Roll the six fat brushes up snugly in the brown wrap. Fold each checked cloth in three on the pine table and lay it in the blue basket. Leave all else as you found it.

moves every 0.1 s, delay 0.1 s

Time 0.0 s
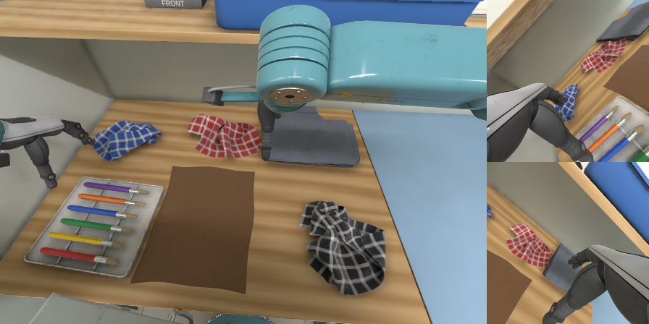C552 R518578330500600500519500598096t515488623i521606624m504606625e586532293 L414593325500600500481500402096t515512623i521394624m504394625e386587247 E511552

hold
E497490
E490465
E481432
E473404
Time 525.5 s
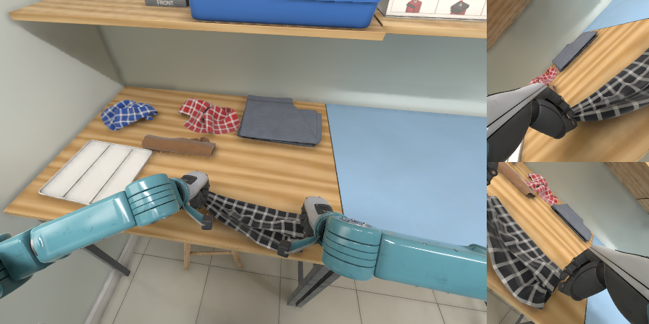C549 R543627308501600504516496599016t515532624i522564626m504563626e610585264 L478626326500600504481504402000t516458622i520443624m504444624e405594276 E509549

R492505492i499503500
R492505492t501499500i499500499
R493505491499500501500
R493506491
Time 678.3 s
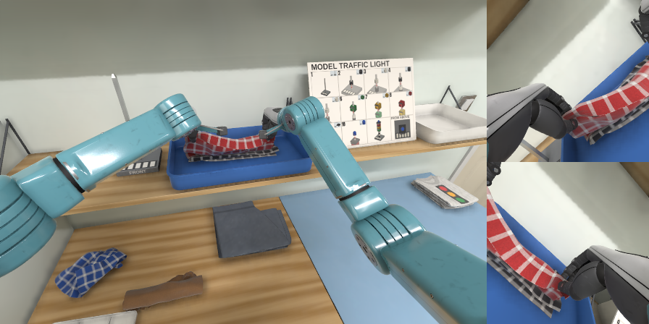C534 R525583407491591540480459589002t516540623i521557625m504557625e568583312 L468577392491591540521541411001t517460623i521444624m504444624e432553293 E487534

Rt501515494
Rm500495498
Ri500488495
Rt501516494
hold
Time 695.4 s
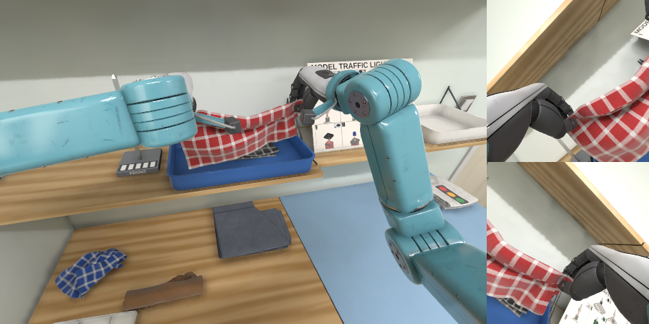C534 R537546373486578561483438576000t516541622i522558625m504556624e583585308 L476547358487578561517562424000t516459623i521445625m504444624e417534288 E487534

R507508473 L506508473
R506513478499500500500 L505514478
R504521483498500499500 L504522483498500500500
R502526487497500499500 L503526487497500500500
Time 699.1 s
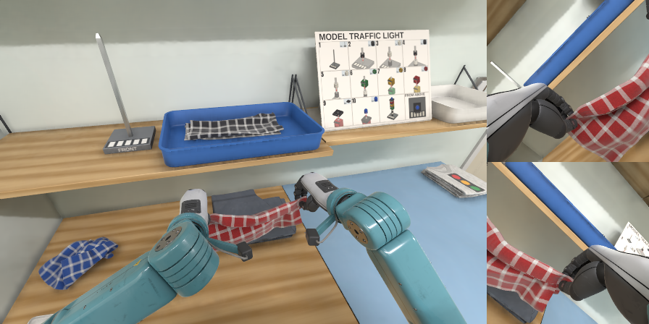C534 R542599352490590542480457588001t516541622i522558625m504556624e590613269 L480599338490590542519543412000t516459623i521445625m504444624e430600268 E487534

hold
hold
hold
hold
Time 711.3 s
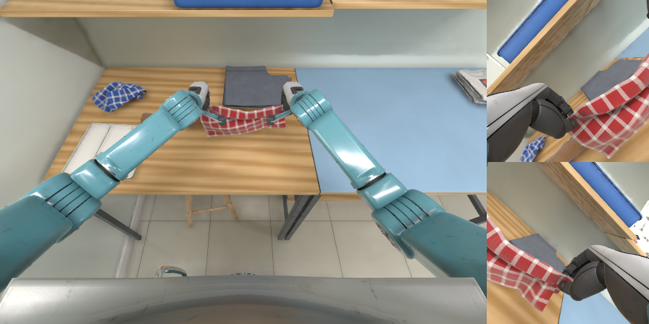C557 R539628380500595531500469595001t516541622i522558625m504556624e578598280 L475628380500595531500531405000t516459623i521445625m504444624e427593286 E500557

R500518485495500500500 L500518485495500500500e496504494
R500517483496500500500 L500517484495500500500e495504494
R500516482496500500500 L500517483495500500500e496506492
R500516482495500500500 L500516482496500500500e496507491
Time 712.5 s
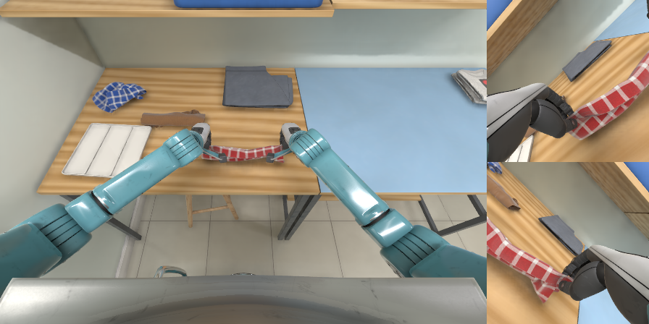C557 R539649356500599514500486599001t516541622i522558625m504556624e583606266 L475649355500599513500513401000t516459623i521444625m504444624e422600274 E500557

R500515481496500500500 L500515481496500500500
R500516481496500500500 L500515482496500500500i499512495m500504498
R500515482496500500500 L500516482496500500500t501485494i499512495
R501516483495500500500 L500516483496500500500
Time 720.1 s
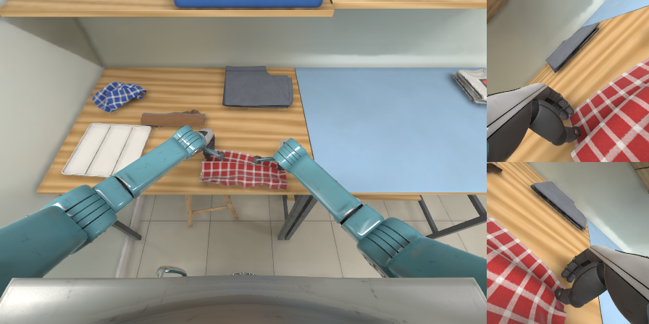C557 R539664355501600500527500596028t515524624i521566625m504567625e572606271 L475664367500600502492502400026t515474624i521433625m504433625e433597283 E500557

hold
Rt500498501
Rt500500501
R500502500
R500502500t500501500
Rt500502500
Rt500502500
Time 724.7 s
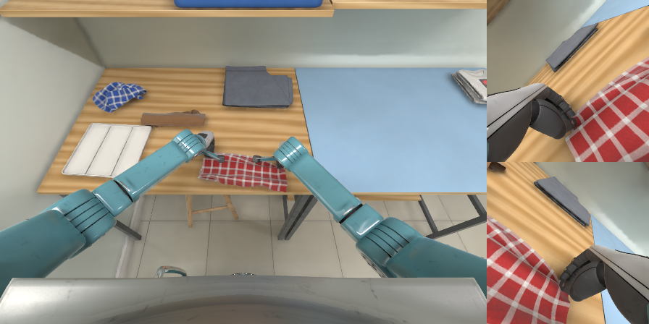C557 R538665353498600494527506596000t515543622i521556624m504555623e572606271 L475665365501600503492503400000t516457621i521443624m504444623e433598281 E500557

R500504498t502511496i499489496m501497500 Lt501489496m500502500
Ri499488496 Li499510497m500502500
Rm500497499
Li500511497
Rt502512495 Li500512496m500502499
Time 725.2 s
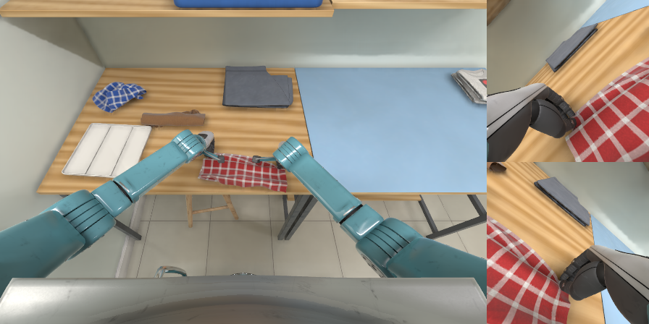C557 R537665353498600494527506596000t514543622i520555625m504554624e572606271 L475665365501600503492503400000t516457622i521443625m504445623e433598281 E500557

Ri500488495m500497499 Lt501488495
hold
hold
hold
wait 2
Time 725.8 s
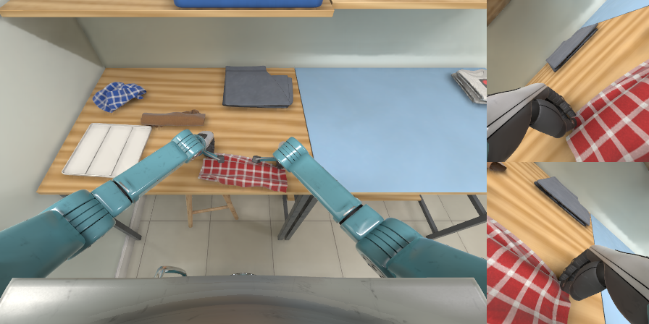C557 R537665353498600494527506596000t514543622i521553624m504553624e572606271 L475665365501600503492503400000t516457622i521443625m504446623e432598281 E500557

R500501499 L500503498
R500498499500499500500t503512496 L500499497
R500493500501498499500 L500494497
R499487501502498499500i499490496 L501488498
R499483502503497499500t503512495 L501483499500499500500
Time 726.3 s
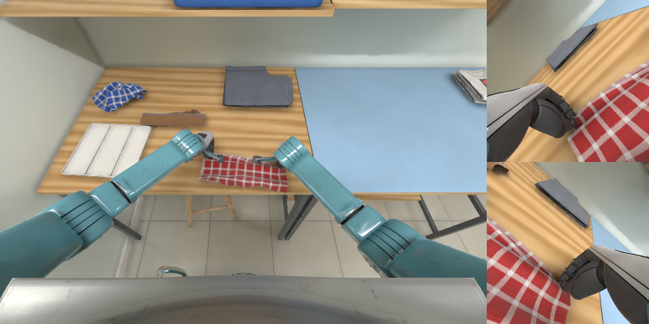C557 R537661353499600496525504597000t514544622i521551624m504553624e573606270 L475662364500600502492502400000t516457622i521443625m504446623e431598281 E500557

R499482502504496500500i499490496m501496498 L500481498501498501500
R499481502504496500500 L500481497502498501500
R500481503504496499500 L501481496502499500500
R500481503504495499500 L501480497502499500500
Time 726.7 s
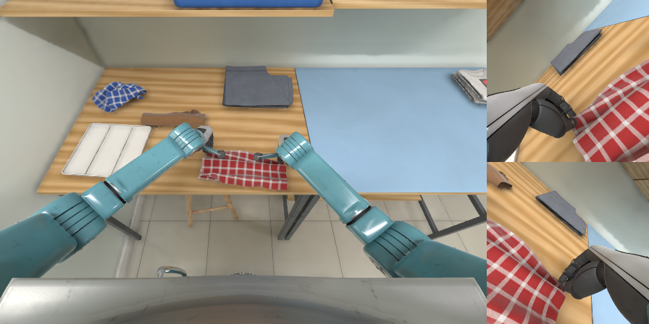C557 R537654354500600501520499598000t513544622i521550623m505553624e576606269 L475654363500600504494504400000t516457622i521443625m504446623e428598279 E500557

R500481503504495499500 L500481496503498500500
R501481503504496499500 L500481496503498500500
R500481503504496499500 L500481496503498500500
R500481504504495500500 L500481496503498500500
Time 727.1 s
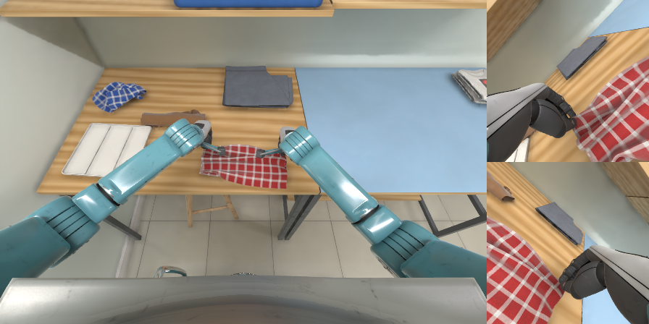C557 R537646355501600507513493599000t513545622i521550624m505553624e579605269 L475646361500600509497509400000t516457622i521443625m504446623e425598278 E500557

R500482504504495500500 L500482496503498500500
R501483503504496500500 L500483496503498500500e494498500
R501485502503496499500 L501485497
R500489502502497499500 L500489498501499500500
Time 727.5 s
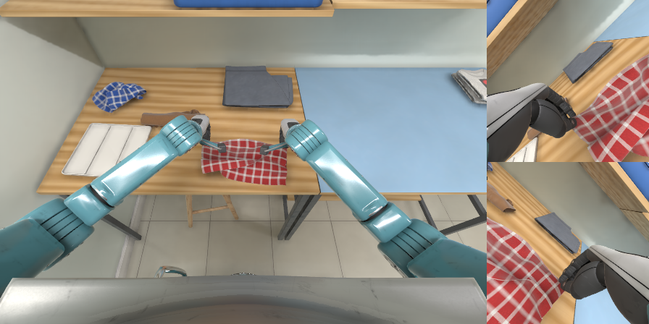C557 R538638357501599513506487599000t513544622i521550624m505553624e582604270 L475639360499599513500513401000t516457622i521443625m504446623e423598278 E500557

R500493501 L500493499
L500497499501500500500
R500499500
R500500500501500500500 L500500500
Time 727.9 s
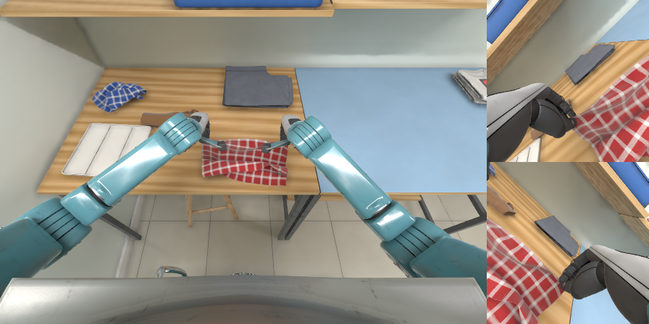C557 R538636357501599514505486599000t513544622i521550624m505553624e582604270 L475637359499599514500514401000t516457622i521443625m504446623e423598277 E500557

Re503498501
hold
hold
hold
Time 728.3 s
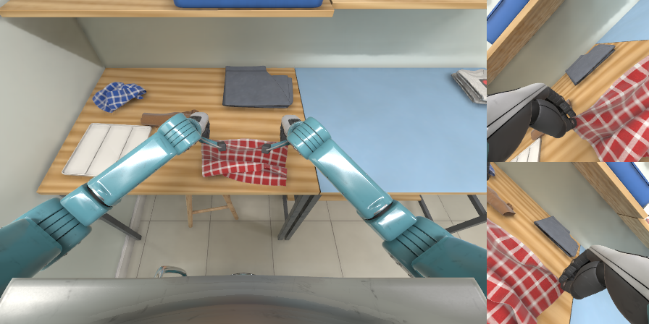C557 R537637357501599514505486599000t513544622i521550624m505553624e583604270 L475637359499599514500514401000t516457622i521443625m504446623e423598277 E500557

hold
R500497500 L500497499
R500493499501500500500 L500493498501500500500
R500487498502499500500 L500487497502500500500
R500483497502499500500 L500483496503500500500
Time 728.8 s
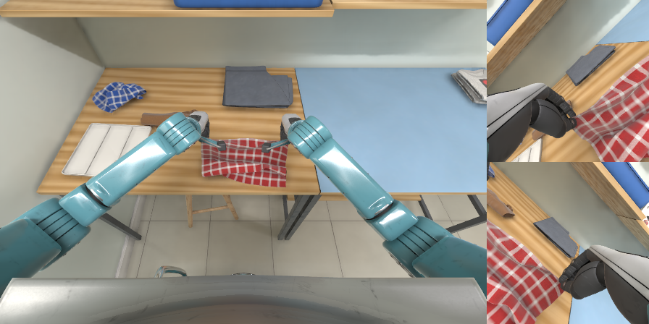C557 R537634357501599516504484599000t513544622i521550624m505553624e584603270 L475634359499599516500516401000t516457622i521443625m504446623e422598277 E500557

R500479497503500500500 L500479495503499500500
R499477496503500500500 L500477494503499500500
R499476496503499501500 L500476494503500500500
R500476496503499501500t504512495 L500476494503500500500
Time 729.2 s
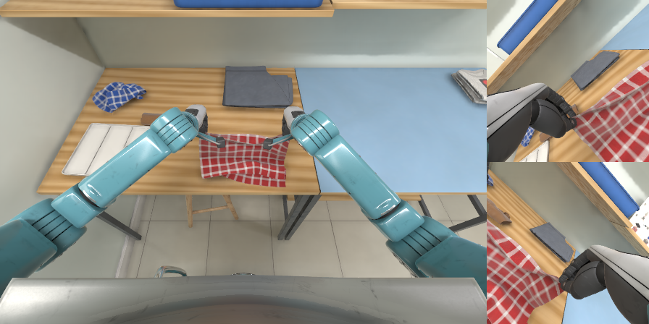C557 R537623355500598521503479598000t513544622i521550624m505553624e585603271 L475623356499598521501521402000t516457622i521443625m504446623e420597277 E500557

R500476496504500500500 L501476494504500500500
R500476496504500500500 L501476494504500500500
R500476496503499500500 L500476494503500500500e495495504
R500476496503499500500 L500476495503500500500
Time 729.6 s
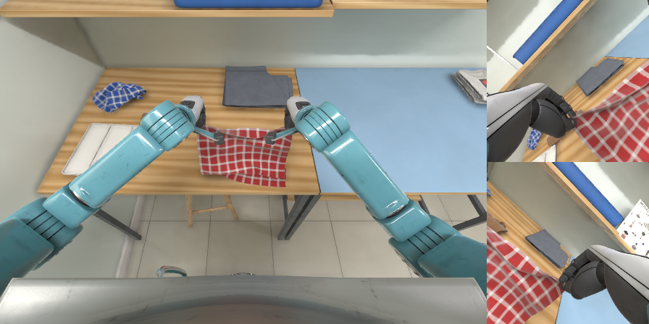C557 R537613354500597525503475597000t513544622i521550624m505553624e586602272 L476614354500597525501525403000t516457622i521443625m504446623e419596278 E500557

R500476496503500500500 L500476495503500500500
R500476496504500500500e502496507 L500476495504500500500
R499476496504500500500e503495507 L500476495504500500500
R500476497503500500500 L500476495504500500500
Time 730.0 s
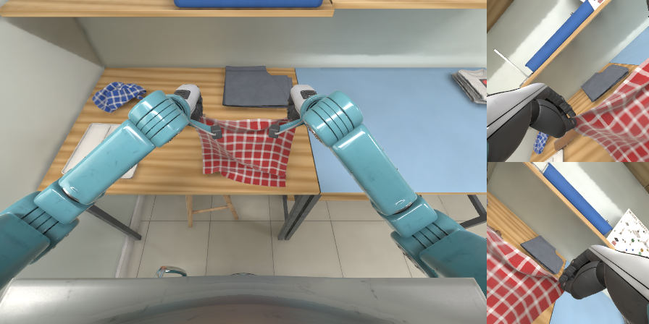C557 R537603352500595531503469595000t513544622i521550624m505553624e587600274 L476603352500595531501531405000t516457622i521443625m504446623e418594279 E500557

R500476497503500500500 L500476496503500500500
R499476496504500500500 L500476496503500500500
R500476496504500500500 L501476496504500500500
R500476496504500500500 L500476496504500500500
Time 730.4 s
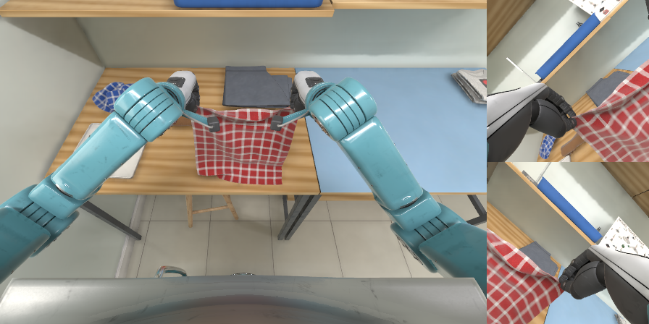C557 R537591350500593537503463593000t513544622i521550624m505553624e586599277 L476591350500593537501537407000t516457622i521443625m504446623e418592282 E500557

R500476496504500500500 L500476496504500500500
R500477496503500500500 L500476496504500500500e500491509
R500479497503500500500 L500478497503500500500
R500481497503500500500 L500481497503500500500
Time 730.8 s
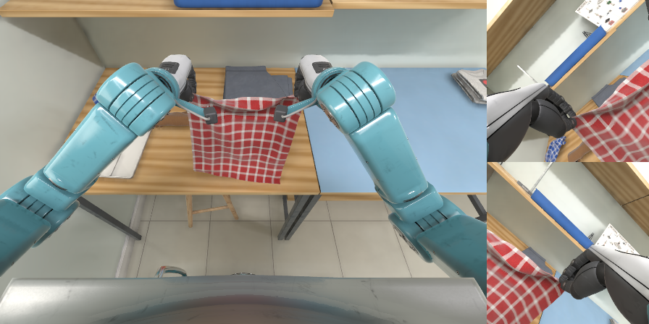C557 R537582349499591541503459591000t513544622i521550624m505553624e585597280 L476582349500591542501542409000t516457622i521443625m504446623e419589285 E500557

R500486498502500500500 L500486498
R500490499502500500500 L500490499501500500500
L500495499
R500499500
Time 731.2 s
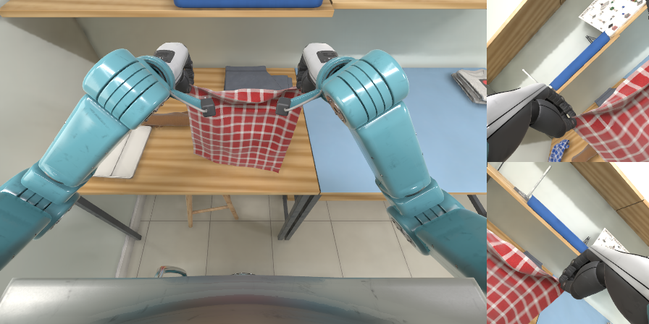C557 R537578349499590543503457590000t513544622i521550624m505553624e584595282 L476578348500590543501543410000t516457622i521443625m504446623e419588287 E500557

L500500500
hold
hold
hold
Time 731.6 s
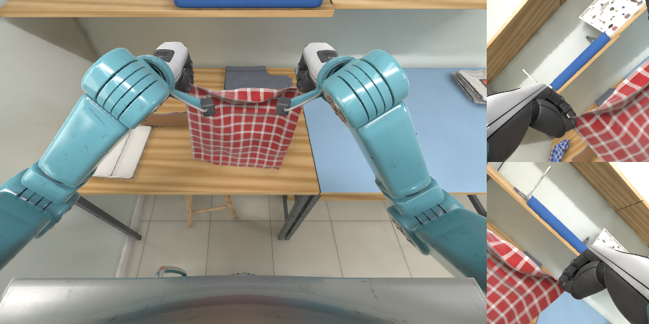C557 R537578349500590543503457590000t513544622i521550624m505553624e584595282 L476578348500590543501543410000t516457622i521443625m504446623e420588287 E500557

hold
hold
hold
hold
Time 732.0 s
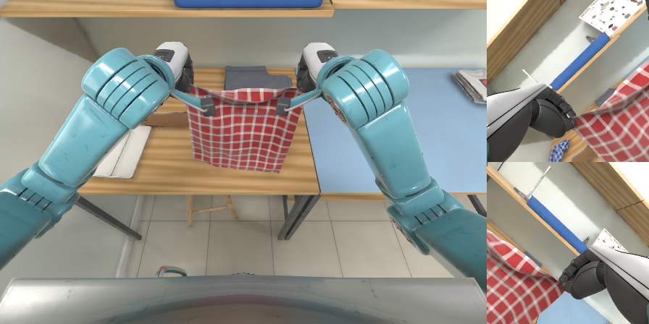C557 R537578349500590543503457590000t513544622i521550624m505553624e584595282 L476578348500590543501543410000t516457622i521443625m504446623e420588287 E500557

hold
hold
hold
hold
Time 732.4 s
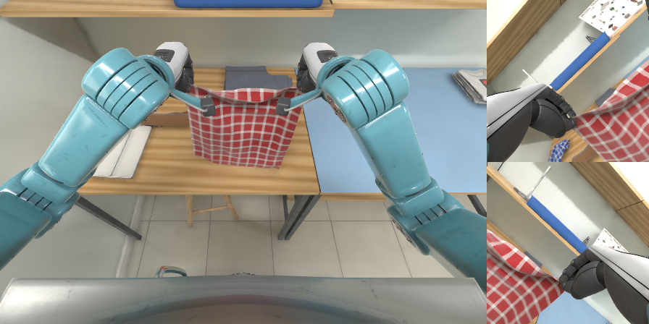C557 R537578349500590543503457590000t513544622i521550624m505553624e584595282 L476578348500590543501543410000t516457622i521443625m504446623e420588287 E500557

hold
hold
hold
hold
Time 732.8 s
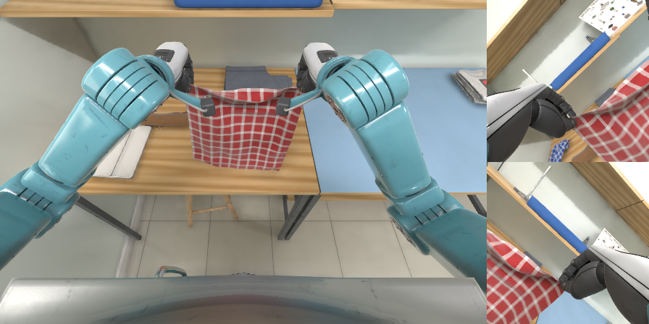C557 R537578349500590543503457590000t513544622i521550624m505553624e584595282 L476578348500590543501543410000t516457622i521443625m504446623e420588287 E500557

hold
hold
hold
hold
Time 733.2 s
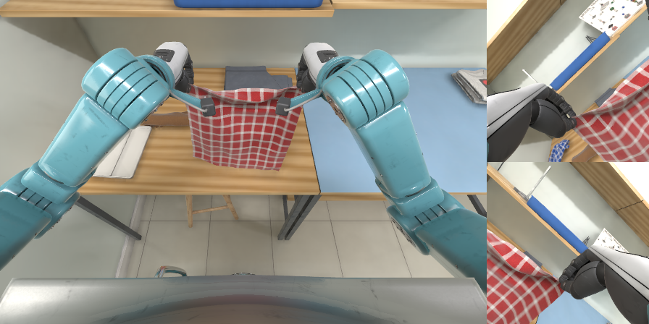C557 R537578349500590543503457590000t513544622i521550624m505553624e584595282 L476578348500590543501543410000t516457622i521443625m504446623e420588287 E500557

hold
hold
hold
hold
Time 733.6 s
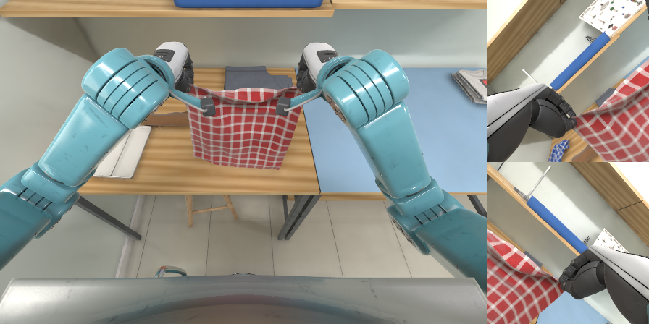C557 R537578349500590543503457590000t513544622i521550624m505553624e584595282 L476578348500590543501543410000t516457622i521443625m504446623e420588287 E500557

hold
hold
hold
hold
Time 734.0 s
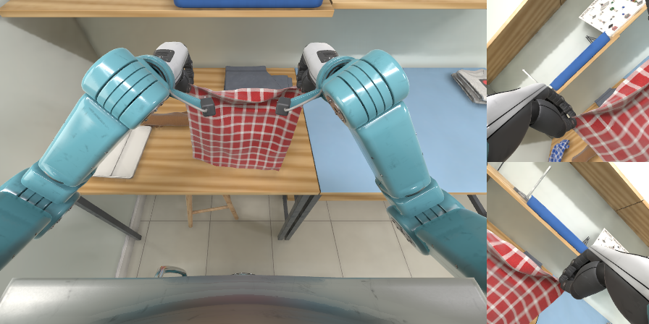C557 R537578349500590543503457590000t513544622i521550624m505553624e584595282 L476578348500590543501543410000t516457622i521443625m504446623e420588287 E500557

hold
hold
hold
hold
hold
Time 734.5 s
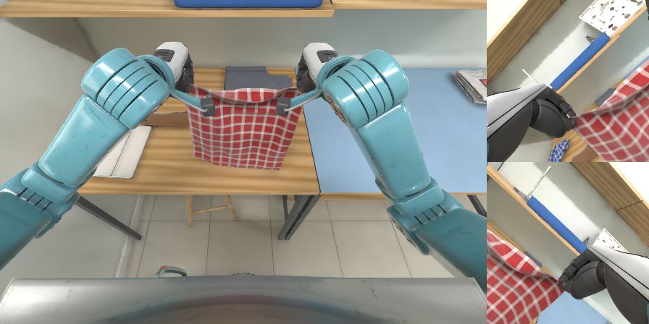C557 R537578349500590543503457590000t513544622i521550624m505553624e584595282 L476578348500590543501543410000t516457622i521443625m504446623e420588287 E500557

hold
B496500500
B483499500
L500499498501500500500 B468498500
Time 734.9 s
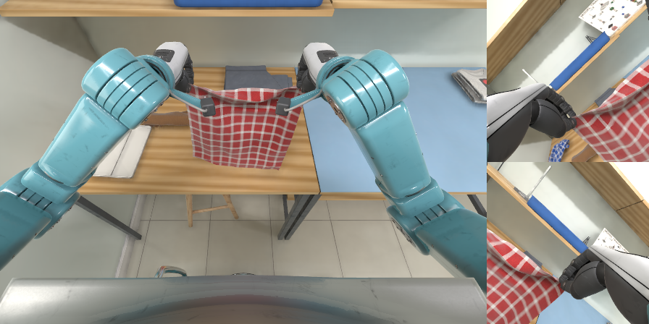C557 R537579348500590543503457590000t513544622i521550624m505553624e584595282 L476579348500591542501542409000t516457622i521443625m504446623e420588287 E500557

B460497500
B461497500
B471498500
B487500500
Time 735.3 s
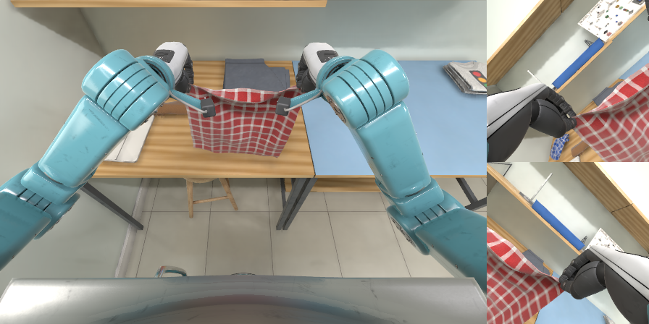C557 R537578349499590544503456590000t513544622i521550624m505553624e584596283 L476578349500590544501544410000t516457622i521443625m504446623e419588288 E500557

hold
hold
R500500501
hold
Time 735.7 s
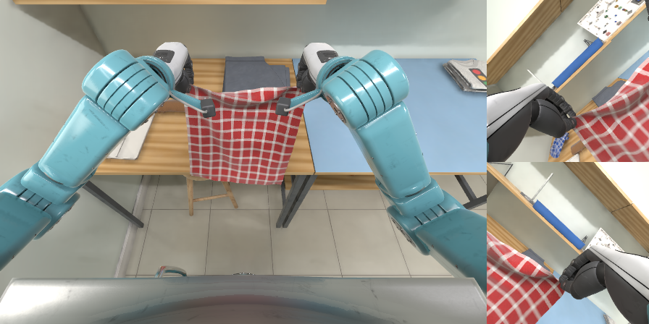C557 R537578349500590543503457590000t513544622i521550624m505553624e584595282 L476578348500590543501543410000t516457622i521443625m504446623e419588287 E500557

hold
hold
hold
hold
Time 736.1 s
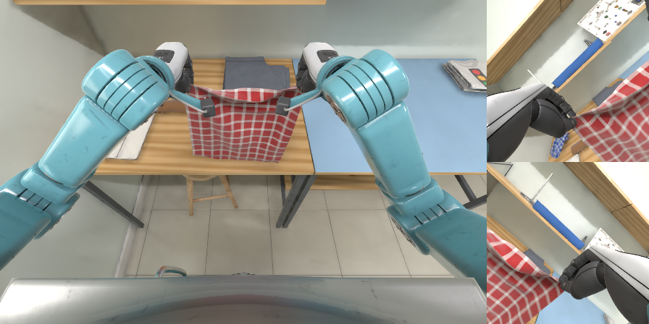C557 R537578349500590543503457590000t513544622i521550624m505553624e584595282 L476578348500590543501543410000t516457622i521443625m504446623e419588287 E500557

hold
hold
hold
R500501498499500500500 L500501498499500500500
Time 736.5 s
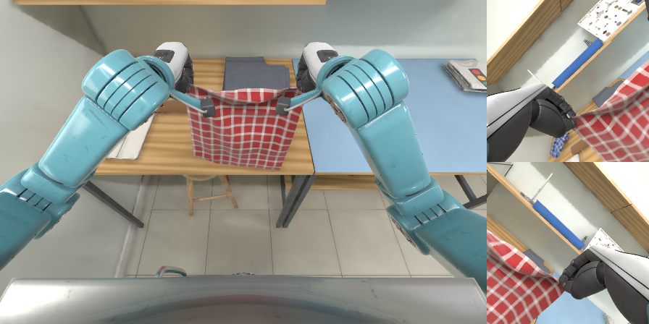C557 R537578349500590543503457590000t513544622i521550624m505553624e584595282 L476578348500590544501544410000t516457622i521443625m504446623e419588287 E500557

R500502496498500500500 L499502496498500500500
R500502493496500500500 L499504493496500500500
R500503490495500500500 L499505491495500500500
R500504488494500500500 L499506488494500500500
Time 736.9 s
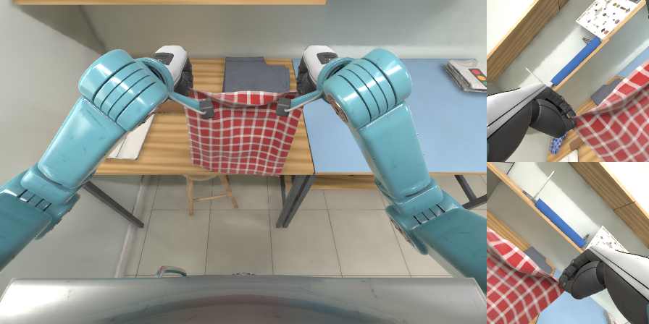C557 R537579346499592539503461592000t513544622i521550624m505553624e584596282 L475580345500592539501539408000t516457622i521443625m504446623e420589286 E500557

R500506487493500500500 L498507487493500500500
R499506487493500499500 L498508487493500500500
R499507487493500499500 L498508488493500500500
R499508489494500500500 L499509490494500500500
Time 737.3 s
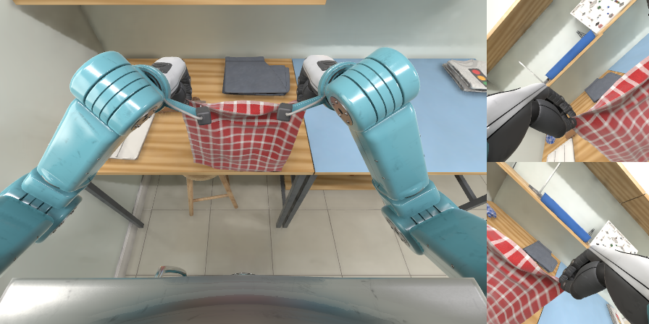C557 R537582339500596528502472596000t513544622i521550624m505553624e582596282 L474583339500596528501528404000t516457622i521443625m504446623e420590285 E500557

R500510491495500500500 L499511491495500500500
R500513494496500500500 L499514493496500500500
R500516496497500500500 L499516496496500500500
R500517497497500500500 L500517498
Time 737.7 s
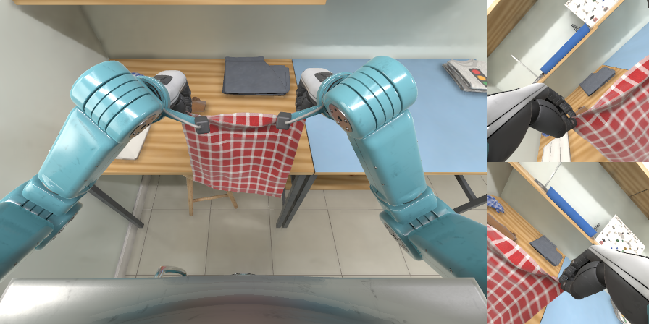C557 R537587337500597524502476597000t513545622i521550624m505553624e582598279 L474589336500597523501523403000t516457622i521443625m504446623e420592283 E500557

R500517499 L500517499498500500500
R500517501498500500500 L500517500498500500500
R500516503 L500516503
R500513506 L500514506
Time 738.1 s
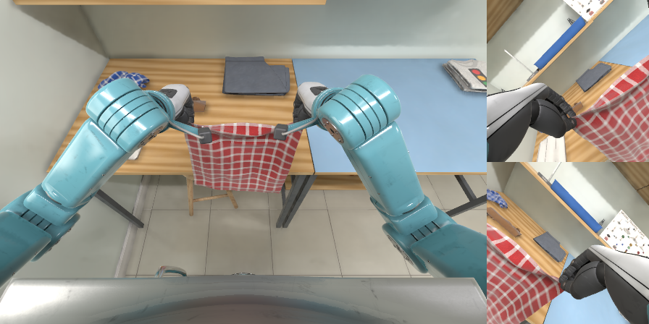C557 R537595337500598520503480598000t513545622i521550624m505553624e583601275 L474597337500598521501521402000t516457622i521443625m504446623e418595279 E500557

R500511510 L500511509
R500509513 L500509513
R500508515 L500508515
R500507517 L500507517e499496504
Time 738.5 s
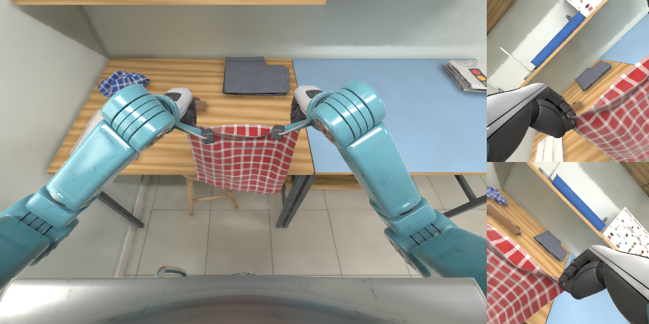C557 R537599342500598520503480598000t513545622i521550624m505553624e584601275 L474600342500598521501521402000t516457622i521443625m504446623e418595278 E500557

R500506517501500500500 L500507517
R500506517 L500506517501501500500
R500506517501500500500 L500506517
R500506517501500500500 L500506517501500500500
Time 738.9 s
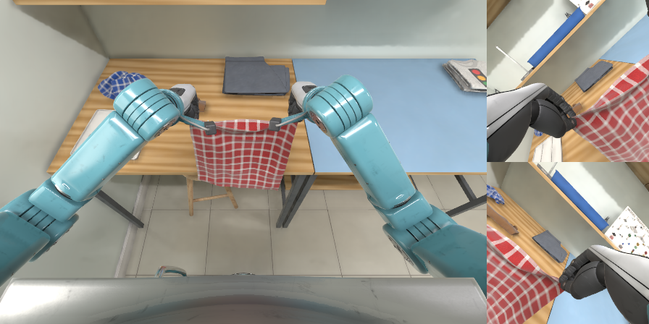C557 R537602349500598521503479598000t513545622i521550624m505553624e583600276 L474603349500598521500521402000t516457622i521443625m504446623e418594280 E500557

R500507517 L500506517
R500506517501500500500e501496505 L500506517501500500500
R500506517502500500500e501496505 L500506518502500500500
R500506517 L500506517
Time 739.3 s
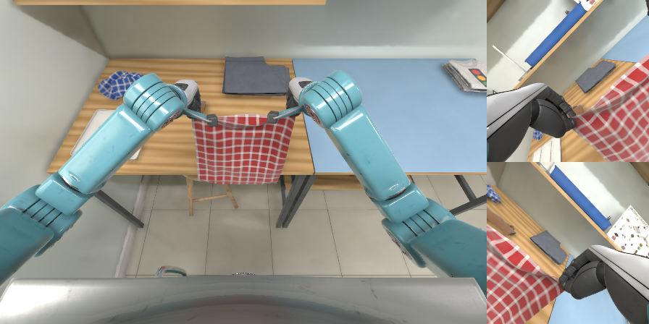C557 R537605357500597523503477597000t513545622i521550624m505553624e583599278 L474606357500597522500522403000t516457622i521443625m504446623e420593282 E500557

R500506517 L500506517
R500506517501500501500 L500506517501500500500
R500506517 L500506517
R500506517501500500500 L500506517501500500500
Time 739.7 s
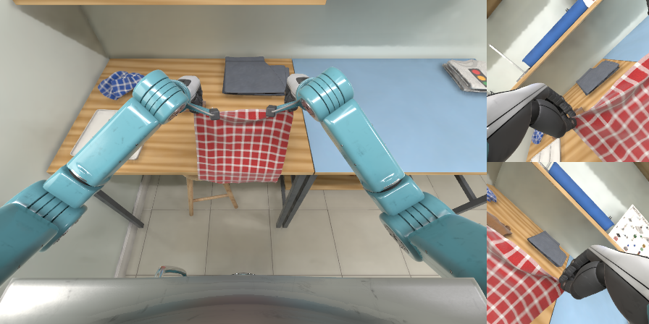C557 R537607364500597523503477597000t513545622i521550624m505553624e581598281 L474609364500597523500523403000t516457622i521443625m504446623e422592284 E500557

R500505518 L500506517
R500505518501500500500 L500505518501500500500
R500505517 L500505518
R500504517 L500504518
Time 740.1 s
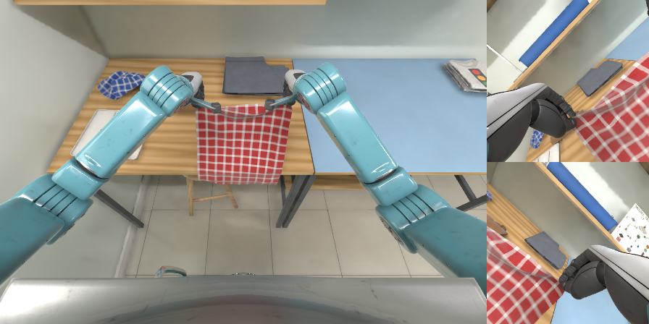C557 R537610372500597524503476597000t513545622i521550624m505553624e579596283 L474611372500597524500524403000t516457622i521443625m504446623e425591286 E500557

R500504518 L500504517
R500504516 L499503516
R500503514 L500503514
R500502510 L500502510
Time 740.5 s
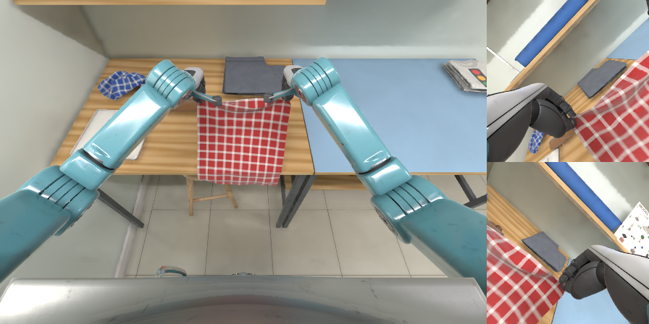C557 R537611379500597524503476597000t513545622i521550624m505553624e577593287 L474613379500597524500524403000t516457622i521443625m504446623e427589289 E500557

R500501507 L500502507
hold
hold
hold
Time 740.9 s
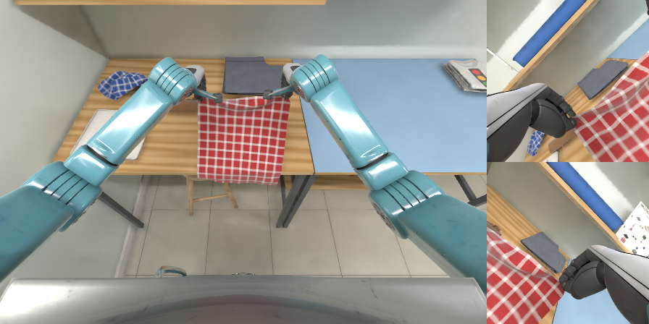C557 R537611381500597524503476597000t513545622i521550624m505553624e576592288 L474613380500597525500525403000t516457622i521443625m504446623e428589290 E500557

hold
hold
hold
hold
